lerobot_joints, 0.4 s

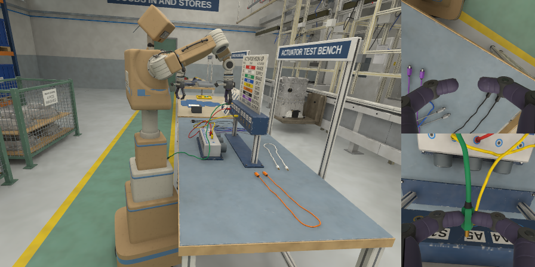R joints 120 9 -120 82 -69 28 84, 457 -156 299, 8 -2 -100, 21 98 0, 7, tips 0 -13 130, 0 11 131. L joints 113 61 -110 127 -84 9 82, 302 362 239, 0 -1 -100, -29 96 -1, 22, tips 0 19 130, 0 -19 131. Torso joints 594. Base. Camera -204 -1346 550, 36 88 -32, 93 -36 5
{"right_j1.pos": 119.9, "right_j2.pos": 8.6, "right_j3.pos": -119.8, "right_j4.pos": 82.0, "right_j5.pos": -68.7, "right_j6.pos": 27.6, "right_j7.pos": 83.8, "right_grip.pos": 6, "right_thumb_x.pos": 0.0, "right_thumb_y.pos": -12.7, "right_thumb_z.pos": 129.5, "right_index_x.pos": 0.0, "right_index_y.pos": 10.9, "right_index_z.pos": 131.3, "left_j1.pos": 113.1, "left_j2.pos": 61.1, "left_j3.pos": -109.5, "left_j4.pos": 127.4, "left_j5.pos": -83.6, "left_j6.pos": 8.9, "left_j7.pos": 82.0, "left_grip.pos": 17, "left_thumb_x.pos": 0.0, "left_thumb_y.pos": 19.4, "left_thumb_z.pos": 130.2, "left_index_x.pos": 0.0, "left_index_y.pos": -18.9, "left_index_z.pos": 130.5, "t1.pos": 593.7, "forward.pos": 0.0, "left.pos": 0.0, "turn_left.pos": 0.0}

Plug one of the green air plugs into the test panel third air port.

{"right_j1.pos": 119.9, "right_j2.pos": 8.6, "right_j3.pos": -119.8, "right_j4.pos": 81.9, "right_j5.pos": -68.8, "right_j6.pos": 27.7, "right_j7.pos": 83.8, "right_grip.pos": 0, "right_thumb_x.pos": 0.0, "right_thumb_y.pos": -6.5, "right_thumb_z.pos": 125.5, "right_index_x.pos": 0.0, "right_index_y.pos": 1.9, "right_index_z.pos": 126.2, "left_j1.pos": 113.1, "left_j2.pos": 61.1, "left_j3.pos": -109.5, "left_j4.pos": 127.4, "left_j5.pos": -83.6, "left_j6.pos": 8.9, "left_j7.pos": 82.0, "left_grip.pos": 17, "left_thumb_x.pos": 0.0, "left_thumb_y.pos": 19.8, "left_thumb_z.pos": 130.3, "left_index_x.pos": 0.0, "left_index_y.pos": -19.5, "left_index_z.pos": 130.8, "t1.pos": 593.7, "forward.pos": 4.9, "left.pos": 13.9, "turn_left.pos": -0.3}
